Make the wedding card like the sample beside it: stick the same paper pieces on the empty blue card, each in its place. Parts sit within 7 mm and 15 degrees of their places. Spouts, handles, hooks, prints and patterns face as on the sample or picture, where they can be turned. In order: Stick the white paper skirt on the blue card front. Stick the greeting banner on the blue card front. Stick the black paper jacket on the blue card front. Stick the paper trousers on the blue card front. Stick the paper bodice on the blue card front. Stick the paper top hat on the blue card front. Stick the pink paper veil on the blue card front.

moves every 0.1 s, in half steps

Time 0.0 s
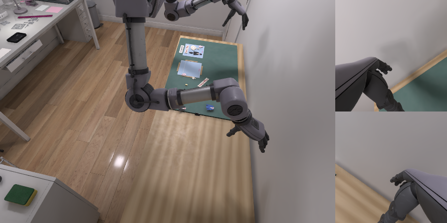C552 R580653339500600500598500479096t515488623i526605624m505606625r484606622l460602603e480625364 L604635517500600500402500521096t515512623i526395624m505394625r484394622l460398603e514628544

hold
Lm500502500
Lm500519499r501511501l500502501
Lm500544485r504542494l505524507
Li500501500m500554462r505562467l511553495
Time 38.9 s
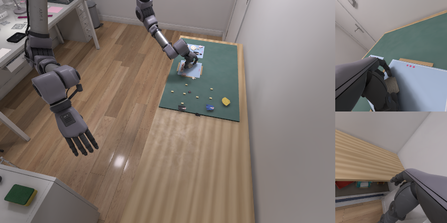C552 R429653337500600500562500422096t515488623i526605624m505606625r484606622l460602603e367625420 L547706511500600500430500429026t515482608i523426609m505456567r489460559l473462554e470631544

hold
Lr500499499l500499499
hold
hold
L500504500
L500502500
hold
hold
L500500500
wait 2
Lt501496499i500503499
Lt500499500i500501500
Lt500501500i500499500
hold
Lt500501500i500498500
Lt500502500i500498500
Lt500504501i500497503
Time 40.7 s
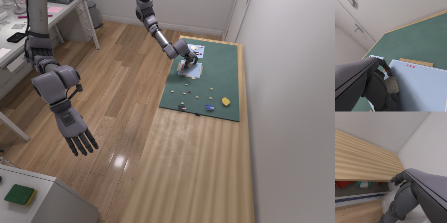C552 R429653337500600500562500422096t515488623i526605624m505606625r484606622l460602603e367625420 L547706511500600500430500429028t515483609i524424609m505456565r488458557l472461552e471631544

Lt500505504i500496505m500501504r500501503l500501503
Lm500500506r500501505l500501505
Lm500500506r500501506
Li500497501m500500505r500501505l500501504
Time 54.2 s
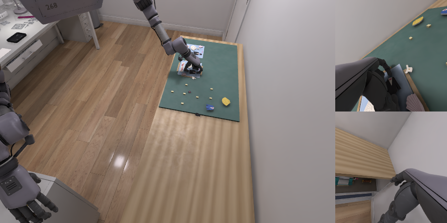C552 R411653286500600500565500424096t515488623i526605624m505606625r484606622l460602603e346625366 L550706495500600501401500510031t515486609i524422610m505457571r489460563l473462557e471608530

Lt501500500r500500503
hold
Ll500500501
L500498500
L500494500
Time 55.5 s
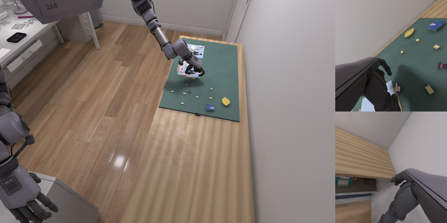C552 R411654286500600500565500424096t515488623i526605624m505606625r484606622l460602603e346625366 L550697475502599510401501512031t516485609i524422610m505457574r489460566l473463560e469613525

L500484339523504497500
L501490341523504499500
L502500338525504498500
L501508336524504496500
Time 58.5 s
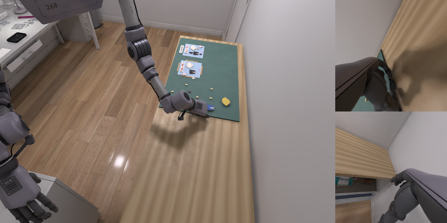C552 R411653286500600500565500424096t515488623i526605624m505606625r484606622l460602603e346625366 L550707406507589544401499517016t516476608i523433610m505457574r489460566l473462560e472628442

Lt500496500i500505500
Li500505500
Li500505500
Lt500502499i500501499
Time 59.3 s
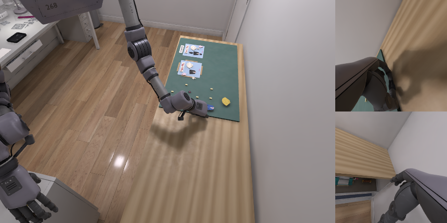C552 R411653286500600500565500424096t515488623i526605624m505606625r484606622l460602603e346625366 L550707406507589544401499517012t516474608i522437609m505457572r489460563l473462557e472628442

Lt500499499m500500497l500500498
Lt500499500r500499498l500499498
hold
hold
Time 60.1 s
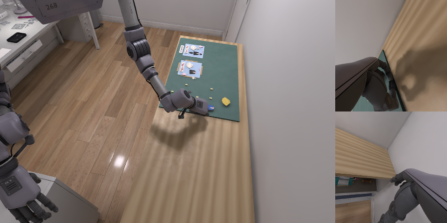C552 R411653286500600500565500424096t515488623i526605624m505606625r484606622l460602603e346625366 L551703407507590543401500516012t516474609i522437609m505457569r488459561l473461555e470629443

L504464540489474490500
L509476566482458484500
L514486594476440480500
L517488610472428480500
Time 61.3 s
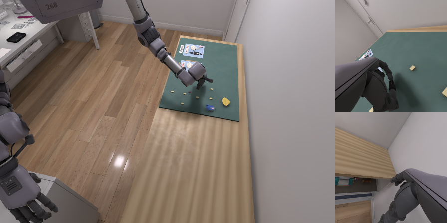C552 R411654286500600500565500424096t515488623i526605624m505606625r484606622l460602603e346625366 L558702460500600500460500408012t515474609i522437610m505456565r488458558l472460552e480630476

L501504508498492501500t501497499i500504498
Lm500500501r500500501l500501501
Lm500500502r500501502l500501502
Lm500500503
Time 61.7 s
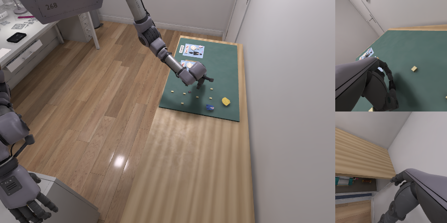C552 R411653286500600500565500424096t515488623i526605624m505606625r484606622l460602603e346625366 L558702460500600500462500407012t516474609i522437610m505456567r488459559l473461554e481630476

hold
L500508500
L500514500
L500516500
L500512500
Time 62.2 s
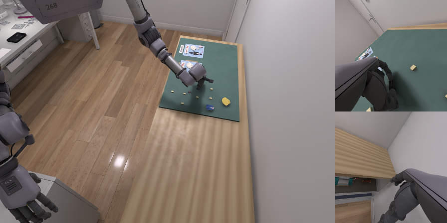C552 R411653286500600500565500424096t515488623i526605624m505606625r484606622l460602603e346625366 L559704460500600500462500407012t516474609i522437610m505456568r488459560l473461554e481630475

L500510500
hold
hold
L500502500
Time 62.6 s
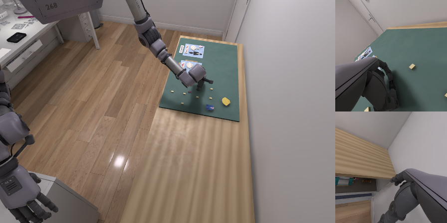C552 R411653286500600500565500424096t515488623i526605624m505606625r484606622l460602603e346625366 L559706460500600500462500407012t516474609i522437610m505456568r488459560l473461554e481630474

hold
hold
Lt500498499i500503499r500500501
Lt500499500i500501500r500500501
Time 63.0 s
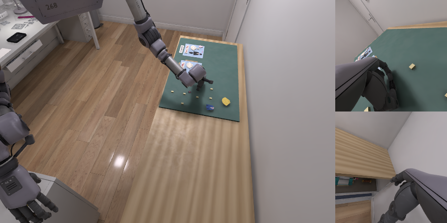C552 R411654286500600500565500424096t515488623i526605624m505606625r484606622l460602603e346625366 L559706460500600500462500407012t516474609i522437610m505456568r488459560l473461554e481630474

Lt500501500i500499500r500500499
Lr500500499
Lt500502500i500498500
Lt500503500i500495500m500500503r500501503l500501502
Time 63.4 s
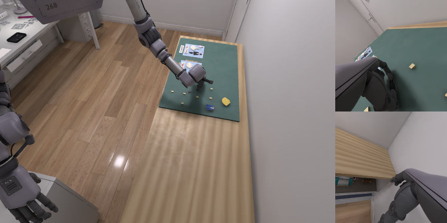C552 R411653286500600500565500424096t515488623i526605624m505606625r484606622l460602603e346625366 L559706460500600500462500407015t515476609i522436610m505456568r488459560l473461554e481630474

Li500494500m500501504r500501505l500501504
Lt500501500m500501505
Lt500499500r500500503l500500503
Lr500500502
L500498500
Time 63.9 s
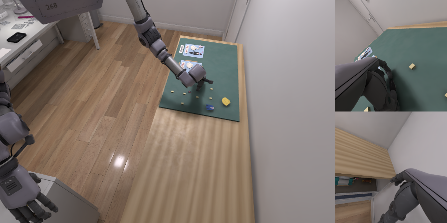C552 R411653286500600500565500424096t515488623i526605624m505606625r484606622l460602603e346625366 L559706460500600500462500407018t515477609i523430610m505457573r489460565l473462559e481630474

L500496500m500500501
L500494500
L500490500
L500484500
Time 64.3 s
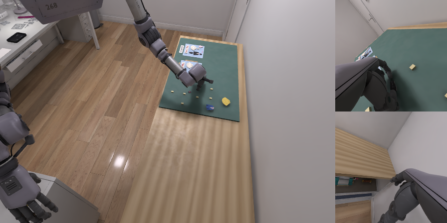C552 R411653286500600500565500424096t515488623i526605624m505606625r484606622l460602603e346625366 L559705460500600500462500407018t515476609i523430610m505457574r489460566l473462559e481630475

L500478500501506502500
L500476500501512502500
L500484500500530500500
L500494500500550500500
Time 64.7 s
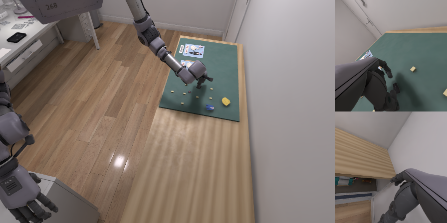C552 R411653286500600500565500424096t515488623i526605624m505606625r484606622l460602603e346625366 L559700460500600500453500412018t515476609i523430610m505457574r489460566l473462559e479630479

L498500501500570500500
L501500497498584501500
L499500498498592501500
L499500498497592499500
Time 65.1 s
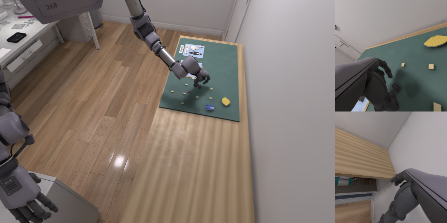C552 R411654286500600500565500424096t515488623i526605624m505606625r484606622l460602603e346625366 L559701459499600501414499450018t515476609i523430610m505457574r489460566l473462559e473630492

L499500498499594498500
L499500498497590499500
L501500497498578501500
L502500499498564501500
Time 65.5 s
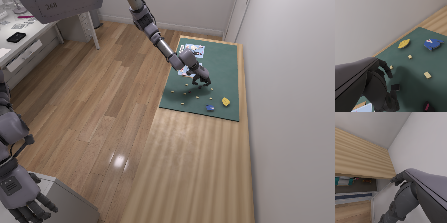C552 R411654286500600500565500424096t515488623i526605624m505606625r484606622l460602603e346625366 L558701459500600501400500510018t515476609i523430610m505457574r489460566l473462559e472624507

L502500499497542499500
L500500500497522499500
hold
hold
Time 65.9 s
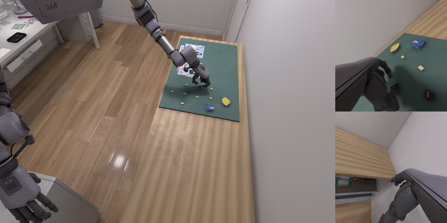C552 R411653286500600500565500424096t515488623i526605624m505606625r484606622l460602603e346625366 L559701459500600500405500530018t515476609i523430610m505457574r489460566l473462559e474622511

L500500500500500500500
hold
Lt500499500i500502500
L502510499500498500500t500499499i500502499
L502520499500496500500t501496498i500504498m500500498r500500498l500500498
L499522498t500498500i500501500m500499500r500500501l500500501
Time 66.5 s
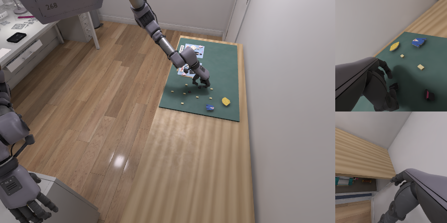C552 R411653286500600500565500424096t515488623i526605624m505606625r484606622l460602603e346625366 L559703459500600500404500529014t516474607i523433609m505457573r489460565l473462558e473623509

L500518500t500499500i500502500m500499500r500500501l500501500
L500514500t500502501i500499501m500500501l500500501
L500508500t500501500
L500504500
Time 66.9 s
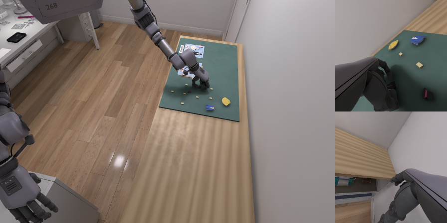C552 R411653286500600500565500424096t515488623i526605624m505606625r484606622l460602603e346625366 L559706459500600500404500528015t516475608i523433610m505456574r489460566l473462559e473624507

L501502502
hold
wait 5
Lt500497500i500504500
Lt500495500i500505500
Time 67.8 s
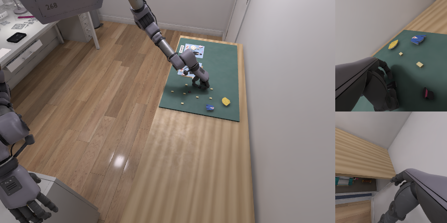C552 R411653286500600500565500424096t515488623i526605624m505606625r484606622l460602603e346625366 L559706459500600500404500528012t516473608i523435610m505457574r489460566l473462560e473624507

L501502502i500505500
Li500505500
L500500500i500505500
Lt500498500i500505500
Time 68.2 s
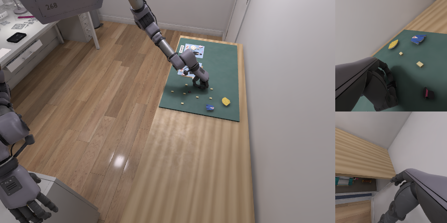C552 R411653286500600500565500424096t515488623i526605624m505606625r484606622l460602603e346625366 L559706459500600500404500529005t516469608i522441610m505457574r489460566l473462560e473624507

Lt500497500i500505500
Lt500496500i500505500
Lt500499500i500502499
Lt500497498i500504497m500500498r500500498l500500498
Lt500496497m500500497r500500497
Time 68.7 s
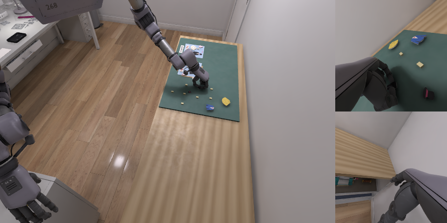C552 R411653286500600500565500424096t515488623i526605624m505606625r484606622l460602603e346625366 L559706459500600500404500528004t516469609i522443610m505457574r489460566l473462559e473624507

Lt501494497i500505497m500500497r500500497l500500497
Lt501494498m500500497r500500497
Lm500500497r500500497l500500498
Lm500500497r500500497l500500498
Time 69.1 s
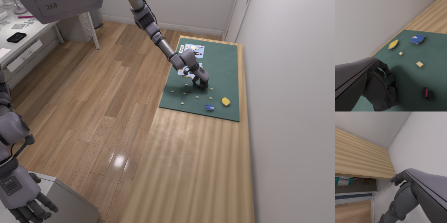C552 R411653286500600500565500424096t515488623i526605624m505606625r484606622l460602603e346625366 L559706459500600500404500528004t515469609i522444610m505456570r489460562l473462556e473624507

hold
Lm500500497r500499498l500499498
hold
hold
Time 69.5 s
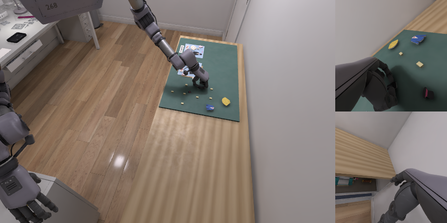C552 R411653286500600500565500424096t515488623i526605624m505606625r484606622l460602603e346625366 L559706459500600500404500528004t515469609i522444610m505456566r488459559l473461553e473624507

L500494500m500499498r500499499l500499499
L500486500
L500474504500496500500
L495468509500488500500
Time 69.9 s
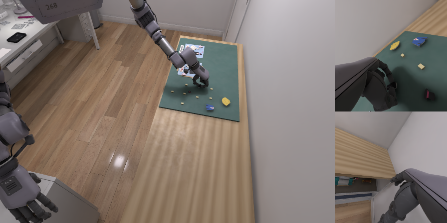C552 R411653286500600500565500424096t515488623i526605624m505606625r484606622l460602603e346625366 L559702460500600500404500527005t515469609i522444610m505455564r488458558l472461553e473623509

L490474522500468500500
L481484537501446502500
L476492550500426500500
L471492560500412500500
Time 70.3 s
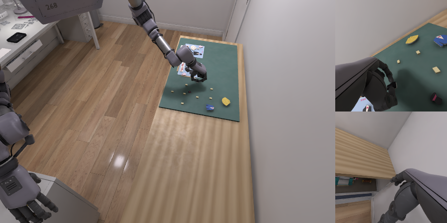C552 R411653286500600500565500424096t515488623i526605624m505606625r484606622l460602603e346625366 L555699466500600500400500494005t515469609i522444610m505455564r488458558l472461553e470622512

L468494566500404500500
L468496566502404499500
L468502566503404501500
L468508566501402502500
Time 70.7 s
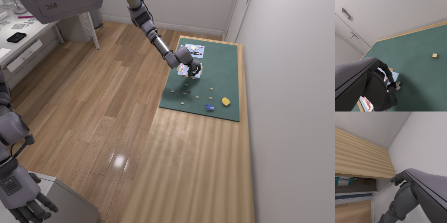C552 R411653286500600500565500424096t515488623i526605624m505606625r484606622l460602603e346625366 L548698481500600499432500427005t515469609i522444610m505455564r488458558l472461553e468623510

L468512566501402502500
L468514566503404501500
L473512558503418501500
L479512546501432502500
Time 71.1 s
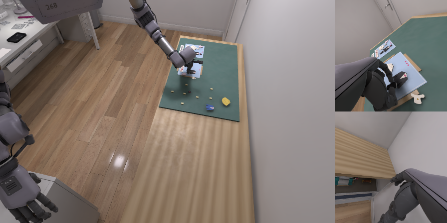C552 R411653286500600500565500424096t515488623i526605624m505606625r484606622l460602603e346625366 L542701494501600500487500401005t515469609i522444610m505455564r488458558l472461553e473623509

L485510530501456502500
L492504517501474502500
hold
hold
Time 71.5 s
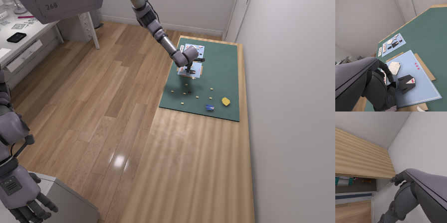C552 R411653286500600500565500424096t515488623i526605624m505606625r484606622l460602603e346625366 L541702497500600500504500400005t515469609i522444610m505455564r488458558l472461553e476622509

hold
L498510501500502500500
L497518503498506501500
L496520502
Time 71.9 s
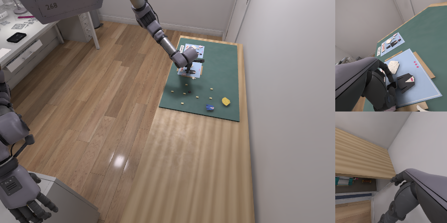C552 R411653286500600500565500424096t515488623i526605624m505606625r484606622l460602603e346625366 L540704497500600500501500400005t515469609i522444610m505455564r488458558l472461553e475622508

L498516501500502500500
L497514499
L496514502
L496512502
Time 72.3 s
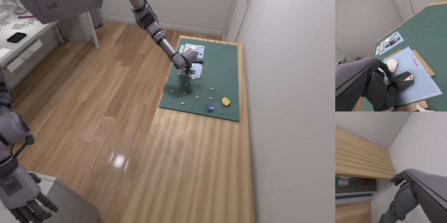C552 R411653286500600500565500424096t515488623i526605624m505606625r484606622l460602603e346625366 L540706497500600500501500400005t515470608i522444609m505455564r488458558l472461553e475623507

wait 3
Lt503493498i500504499
hold
hold
L498506501
L500502500
hold
L500502500500500500500
hold
hold
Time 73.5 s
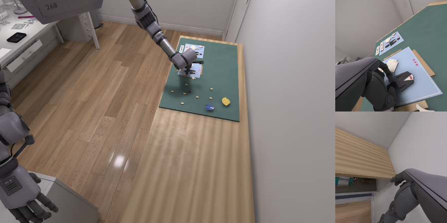C552 R411653286500600500565500424096t515488623i526605624m505606625r484606622l460602603e346625366 L540706497500600500501500400005t515470608i522444610m505455564r488458558l472461553e475623507

L500502500
hold
L500500500
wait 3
L500502500t501495498i500504499
Lt500498500i500501500
Lt500501500i500499500
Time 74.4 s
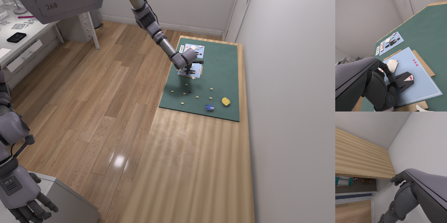C552 R411653286500600500565500424096t515488623i526605624m505606625r484606622l460602603e346625366 L541706497500600500501500400005t517469609i522443610m505455564r488458558l472461553e475623507

hold
Lt500502500i500498500
hold
Lt500503500i500497500
Lt500505500i501493500m500501504r500501504l500501503
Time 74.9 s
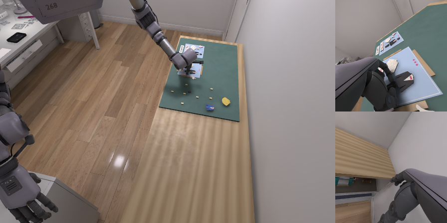C552 R411653286500600500565500424096t515488623i526605624m505606625r484606622l460602603e346625366 L540706497500600500501500400008t516472608i522441610m505455564r488458558l472461553e475623507

Lt499503500m500500506r500501505l500501504
Lt499500500m500500506r500501505l500501505
Lt499498500m500500506r500501504l500501504
hold
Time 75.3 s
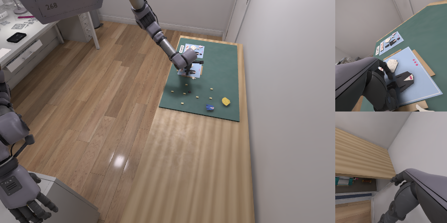C552 R411653286500600500565500424096t515488623i526605624m505606625r484606622l460602603e346625366 L540706497500600500501500400013t516474608i523435610m505456571r489459563l473462557e475623507

Lr500500502
L500498500
L500494500
L500488500
